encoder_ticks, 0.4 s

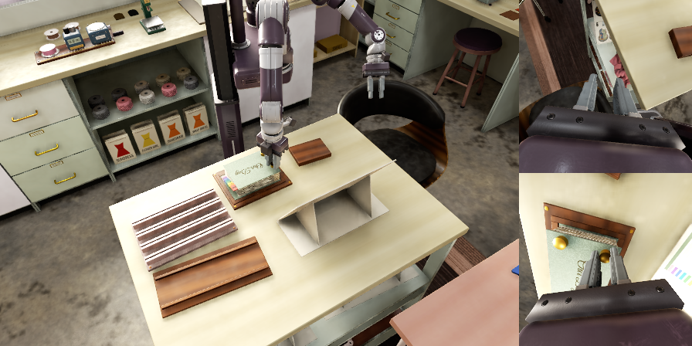R joints 102 31 26 90 0 34 34, -26 -591 86, 0 1 -100, 70 -71 -1, 19. L joints -42 60 17 50 -124 -42 -98, 435 -323 105, -11 -66 -74, -99 17 -1, 30. Torso joints 781. Base. Camera -157 -1487 1011, 6 68 -73, 99 -15 -6
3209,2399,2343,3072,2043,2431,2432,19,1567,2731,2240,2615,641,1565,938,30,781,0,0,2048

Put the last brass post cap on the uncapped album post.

3210,2399,2347,3075,2046,2421,2429,0,1567,2731,2240,2615,640,1565,938,30,781,0,0,2048
